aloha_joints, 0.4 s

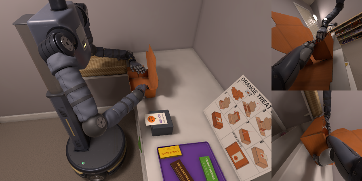R joints 28 42 -68 101 78 -24 -81, 434 -41 825, 48 28 -83, -21 96 20, 10, tips 15 37 122, 21 62 125, 5 62 124, -12 61 121, -28 63 109. L joints -5 21 4 80 100 -78 -92, 393 193 806, 10 -63 -77, -34 71 -62, 28, tips 52 -105 74, 27 -143 97, 4 -153 102, -17 -144 98, -40 -123 85. Torso joints 787. Base. Camera 344 -847 1602, 3 74 -67, 100 -7 -3
[-0.093, 0.373, 0.073, 1.389, 1.749, -1.365, -1.614, 0.30, 0.052, -0.105, 0.074, 0.027, -0.143, 0.097, 0.004, -0.153, 0.102, -0.017, -0.144, 0.098, -0.040, -0.123, 0.085, 0.481, 0.729, -1.179, 1.754, 1.365, -0.419, -1.408, 0.11, 0.015, 0.037, 0.122, 0.021, 0.062, 0.125, 0.005, 0.062, 0.124, -0.012, 0.061, 0.121, -0.028, 0.063, 0.109, 0.787, 0.000, 0.000, 0.000]

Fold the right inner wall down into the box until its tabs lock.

[-0.078, 0.376, 0.058, 1.362, 1.734, -1.364, -1.584, 0.30, 0.052, -0.105, 0.074, 0.027, -0.143, 0.097, 0.005, -0.153, 0.102, -0.017, -0.144, 0.098, -0.043, -0.115, 0.093, 0.484, 0.724, -1.180, 1.747, 1.376, -0.422, -1.416, 0.00, 0.020, 0.063, 0.111, 0.020, 0.043, 0.118, 0.004, 0.054, 0.121, -0.012, 0.057, 0.120, -0.027, 0.060, 0.109, 0.786, 0.000, 0.000, 0.000]
